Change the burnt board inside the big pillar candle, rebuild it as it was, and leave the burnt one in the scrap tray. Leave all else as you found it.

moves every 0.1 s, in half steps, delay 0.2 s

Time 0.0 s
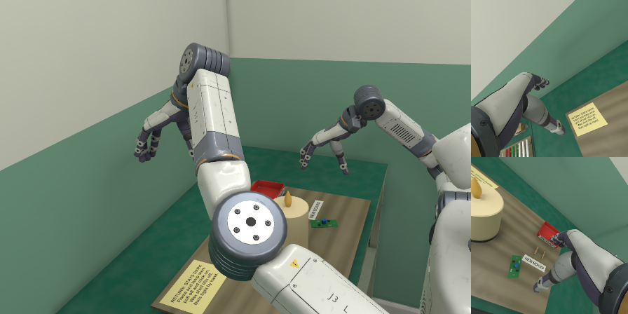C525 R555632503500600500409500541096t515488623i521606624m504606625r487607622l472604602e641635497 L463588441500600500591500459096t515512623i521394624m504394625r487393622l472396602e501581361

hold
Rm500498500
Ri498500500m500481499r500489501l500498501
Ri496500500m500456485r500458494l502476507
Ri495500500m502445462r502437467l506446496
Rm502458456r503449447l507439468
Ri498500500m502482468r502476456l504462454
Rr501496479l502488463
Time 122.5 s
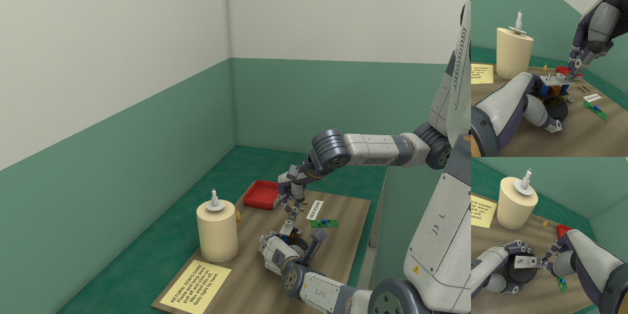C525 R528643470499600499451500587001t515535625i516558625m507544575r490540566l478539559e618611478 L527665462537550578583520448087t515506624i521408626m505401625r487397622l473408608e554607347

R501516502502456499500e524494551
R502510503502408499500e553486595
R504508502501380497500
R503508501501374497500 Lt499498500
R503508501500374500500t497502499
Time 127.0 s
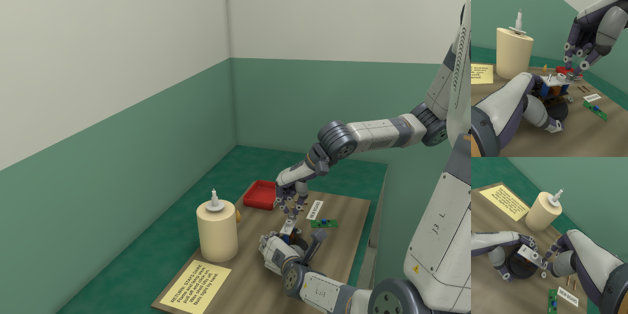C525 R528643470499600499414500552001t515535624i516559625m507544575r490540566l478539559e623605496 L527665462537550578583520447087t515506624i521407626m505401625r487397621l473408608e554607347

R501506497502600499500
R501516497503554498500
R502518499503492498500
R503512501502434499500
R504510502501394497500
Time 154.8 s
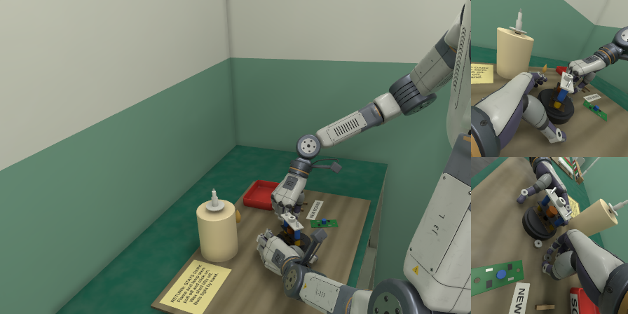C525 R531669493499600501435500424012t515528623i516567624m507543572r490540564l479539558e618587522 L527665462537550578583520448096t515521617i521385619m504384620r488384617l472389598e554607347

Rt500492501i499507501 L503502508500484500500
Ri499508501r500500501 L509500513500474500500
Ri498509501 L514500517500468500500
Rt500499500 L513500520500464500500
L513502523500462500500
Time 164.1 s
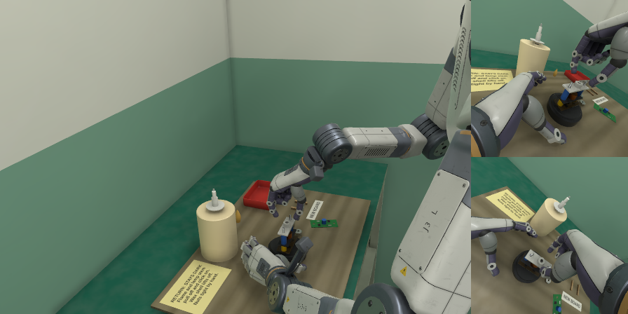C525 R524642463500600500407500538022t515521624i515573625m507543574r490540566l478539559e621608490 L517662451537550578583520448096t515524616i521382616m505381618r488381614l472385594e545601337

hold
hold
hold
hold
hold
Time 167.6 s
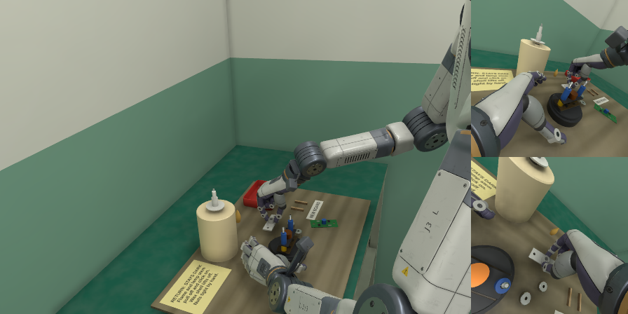C525 R516665492500600501408499540005t515532624i516559626m507545564r490542557l478542552e620604498 L517662451536550579584520449096t515524616i521382616m505381618r488381614l472385594e546601337

Rm500500501r500500501l500500501
Rm500500502
Rr500500501l501499501
hold
hold
R504506499498500501500
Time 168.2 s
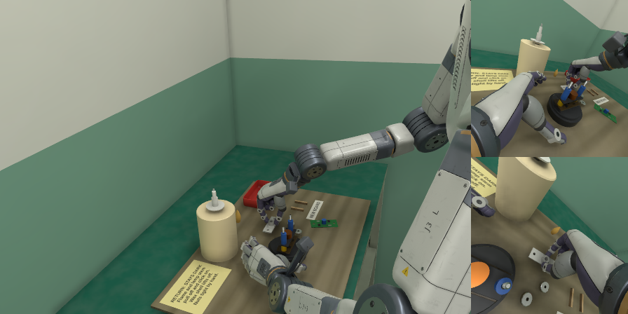C525 R516665492499600501408499540006t516531624i516560625m507545565r490542558l479541553e620604498 L517662451536550579584520449096t515524616i521382616m505381618r488381614l472385594e546601337

R507514500
R506516501
R503512501
hold
R499502498
hold
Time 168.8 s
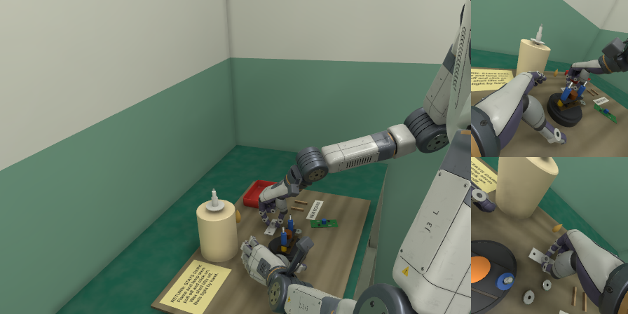C525 R517668492499600500408499540006t516531624i516560625m507545565r490542558l479541553e621605498 L517662451536550579584520449096t515524616i521382616m505381618r488381614l472385594e546601337

hold
hold
Rt500503499i500497499
R500502500t500501500i500499500
Rt500498500i500502500
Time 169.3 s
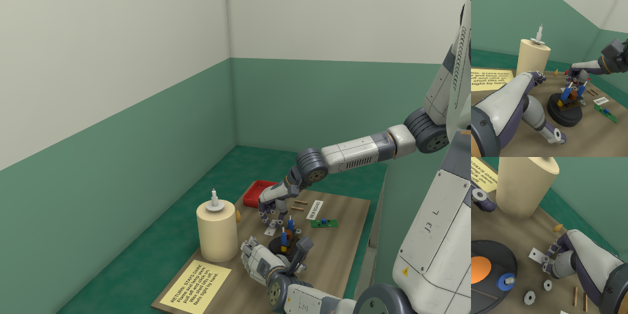C525 R517668492499600500408499540006t516531624i516560625m507545565r490542558l479541553e621605497 L517662451536550579584520449096t515524616i521382616m505381618r488381614l472385594e546601337

Rt500496500i500504500
Rt500491500i500510500m500500502r500500502l500500502
Ri499509500m500501503l500499504
Rt500495500m499499506r500497504
Rt500499500m499499506r500498504l500500503
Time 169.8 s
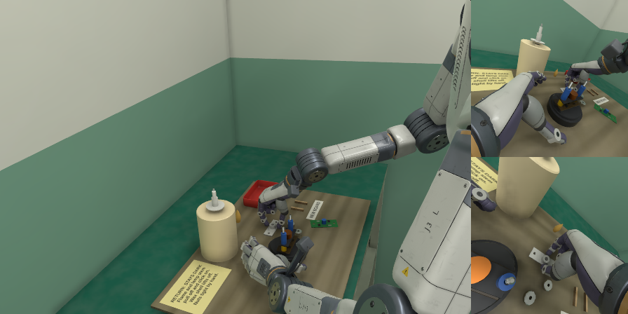C525 R517668492499600500408499540018t515524625i516569625m507545567r490542559l479540554e621605497 L517662451536550579584520449096t515524616i521382616m505381618r488381614l472385594e546601337

Rm500500502r500498504l500500502
R500490500m500500502l500500502
R500474500m500500502r500500502
R503444498497494502500r500500502
R506414491492482503500m500500502l500500501
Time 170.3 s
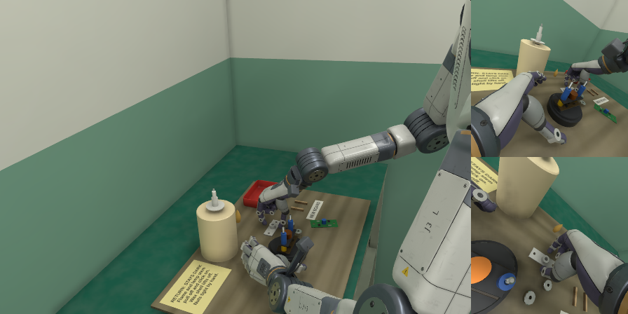C525 R517666492499600500408499540020t515522624i515571625m506544572r490540564l478540558e621604498 L517662451536550579584520449096t515524616i521382616m505381618r488381614l472385594e546601337

R514398474487474502500e518468560
R523402451483470504500l501499501
R532428429482470502500r500501500
R539456417482468502500
R535478422487474502500
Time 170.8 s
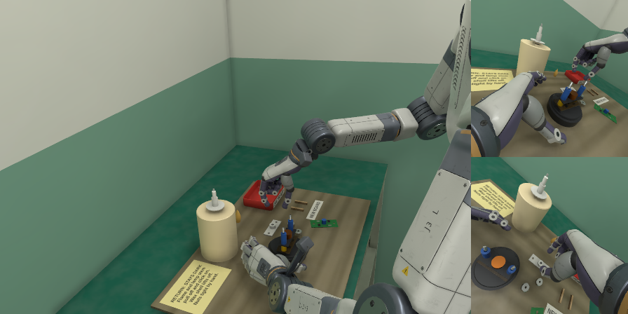C525 R521645483497599489402499521020t515523624i515571625m506544574r490540566l479539560e626599508 L517662451536550579584520449096t515524616i521382616m505381618r488381614l472385594e546601337

R528490441
R515498464
R506500484497500499500
hold
hold
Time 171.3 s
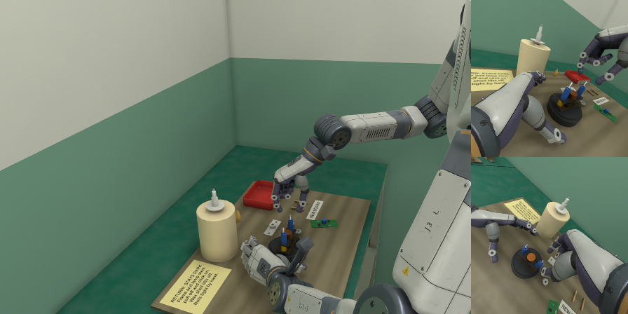C525 R527642470498599483401500510020t515523624i515571625m506544574r490540566l479539560e629599508 L517662451536550579584520449096t515524616i521382616m505381618r488381614l472385594e546601337

hold
hold
R500524500t500505500i500495500
R500546500
R500554500t500505500i500495500
R498540501t500505500i500495500
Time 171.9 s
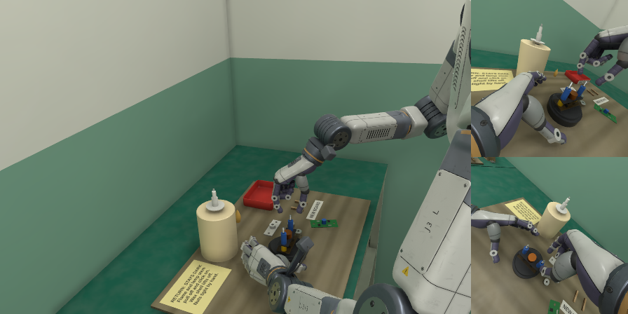C525 R527645470498598483401500510017t515525625i515569625m506544574r490540566l479539560e630600507 L517662451536550579584520449096t515524616i521382616m505381618r488381614l472385594e546601337

R500522500t500504500i500495500
R502508499t499504500i500495500
Rt499505500i500495500
Rt500505500i501495500
Rt500505500i501494500
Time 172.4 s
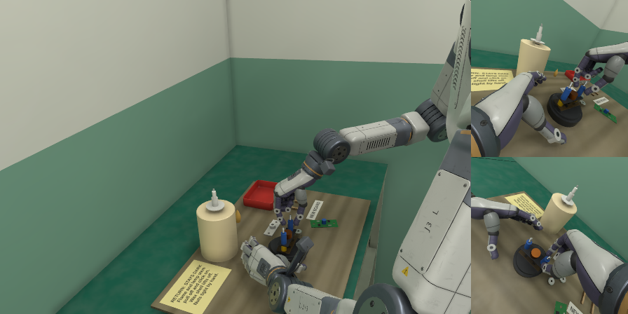C525 R527652470498598483401500510006t515531625i515562626m506544574r490540566l479539560e630601506 L517662451536550579584520449096t515524616i521382616m505381618r488381614l472385594e546601337

Rt500501500i500497500
Rt501505498i501495498m500500499l500500499
Rt501510496i501491496m500500497r500500497l500500498
Rt501513496i502489496l500500497
R500490500m500500497r500500497l501500497
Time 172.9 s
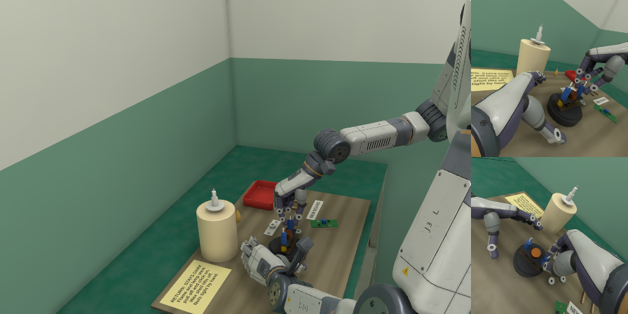C525 R527652470498598483401500510002t515534625i516558626m506544574r490540566l479539559e630601506 L517662451536550579584520449096t515524616i521382616m505381618r488381614l472385594e546601337

R500472500m500500497r500500497
R498446501i502489496m500500497l501501498
R498422501m500500497r500500497l500500498
R520432508
R559474521m500500497r499500497l500500498
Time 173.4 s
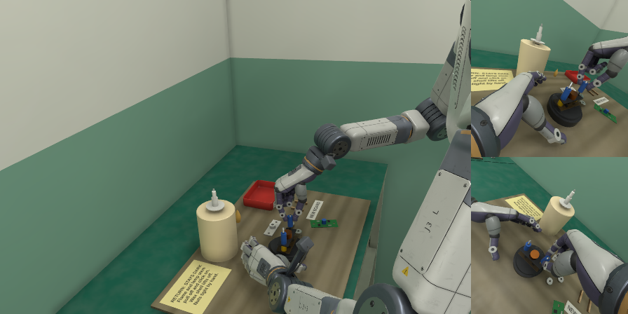C525 R527645470498598483401500510001t515535624i516558625m506544569r491540561l480539555e630599508 L517662451536550579584520449096t515524616i521382616m505381618r488381614l472385594e546601337

R584532529
R579572529
R554592520t502511496m500500497r500501498l500501498
R529596512
R512584504e508508487
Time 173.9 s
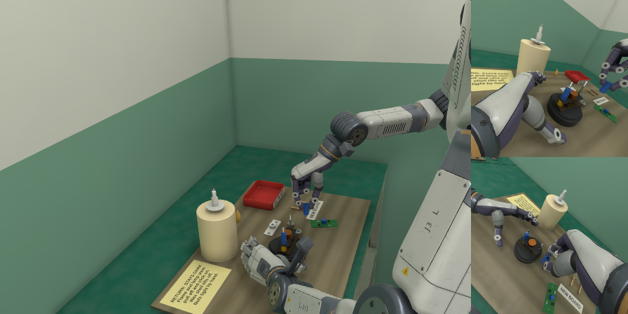C525 R541647475498598483401500510001t515535624i516558625m507544566r490540558l479540553e645595512 L517662451536550579584520449096t515524616i521382616m505381618r488381614l472385594e546601337

R506560501
R501534502m500501499r500502499l500501499
hold
hold
hold
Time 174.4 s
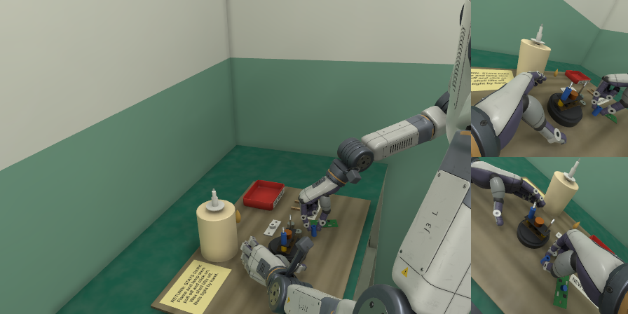C525 R544663477498598482401500510001t515535624i516558625m507545563r490542556l478541551e646596509 L517662451536550579584520449096t515524616i521382616m505381618r488381614l472385594e546601337

R499500498
hold
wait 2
R503508501502500503500
R506516501503500508500
R507516500
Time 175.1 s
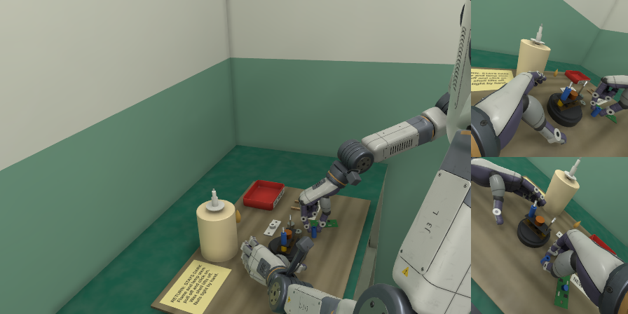C525 R544663476498598483401500510002t515535624i516558625m507545562r490543556l478541550e646596509 L517662451536550579584520449096t515524616i521382616m505381618r488381614l472385594e546601337

R504512499
hold
hold
hold
R500502500t502508498i501492497
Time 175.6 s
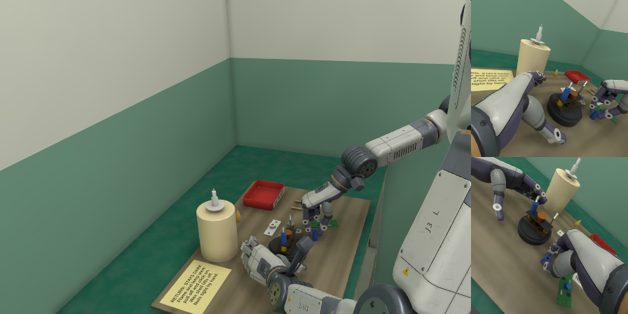C525 R545666476495599484401496510002t515535624i516558625m507545562r490543556l478541550e648597507 L517662451536550579584520449096t515524616i521382616m505381618r488381614l472385594e546601337

Rt500503499i500497499
Rt500499500i500501500
Rt500497500i500503500
Rt500495500i500505500
Rt500491500i499510500m500499505r500500503l501498502
Rt500493500i499508500m500499504r500499504l501498505
Rt500496500m500499508r500498507l500499504
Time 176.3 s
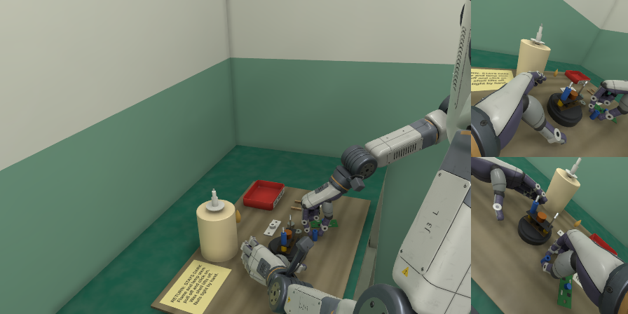C525 R545666476495599484401496510008t515531624i516562625m507545563r490543556l478541551e647597507 L517662451536550579584520449096t515524616i521382616m505381618r488381614l472385594e546601337

Rm500500506r500499504l500499506
R500488500t500498500i500502500m500500506r499501504
R500466500m500499503r500500502l501500504
R496438498t500498500m499500502r500500502
R491414494
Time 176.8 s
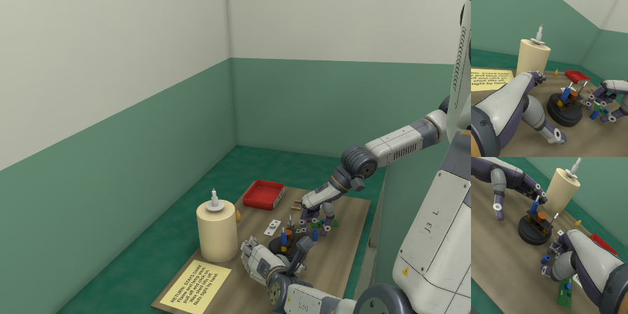C525 R545664476495599484401496510017t515525624i515570625m507544572r490542563l478539558e648596508 L517662451536550579584520449096t515524616i521382616m505381618r488381614l472385594e546601337

R477404484499500498500m500500501r500499501
R462408468r500499501
R445428452499500496500
R430448441499498496500
R425472437499498496500r500500501
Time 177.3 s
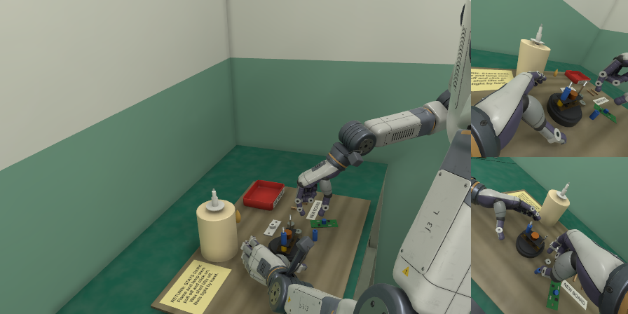C525 R540644472495598483401497510019t515523624i516571625m506543574r490541565l479539559e641597509 L517662451536550579584520449096t515524616i521382616m505381618r488381614l472385594e546601337

R427494440
R441512450499500498500
R458518465
R478518481
hold
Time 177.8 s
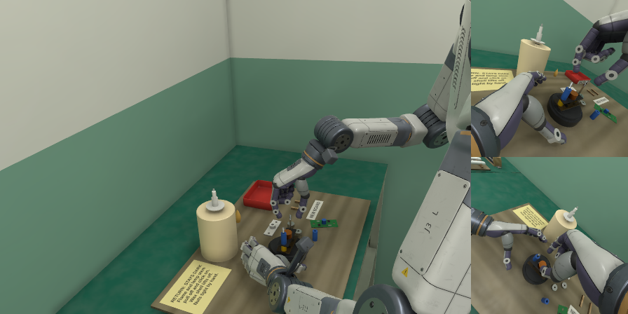C525 R523641458498599483400500509019t515523624i516571625m507543574r490540566l479539560e623604499 L517662451536550579584520449096t515524616i521382616m505381618r488381614l472385594e546601337

R497502499
R500500500
hold
hold
R500524500t500504500i499495500e501498502
R498546501
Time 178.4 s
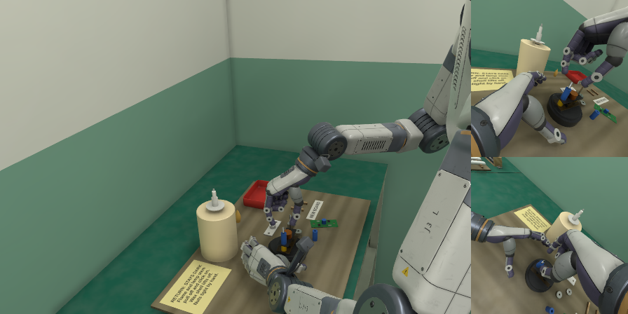C525 R521642457498598483400500510019t515523624i516571625m507543574r490540566l479539560e622605498 L517662451536550579584520449096t515524616i521382616m505381618r488381614l472385594e546601337

R501552502t500504500i500495500
R500538500t500503500i501494500
R500522500t500503500i501494500
R500510500t500503500i500495500
Rt500503500i500494500
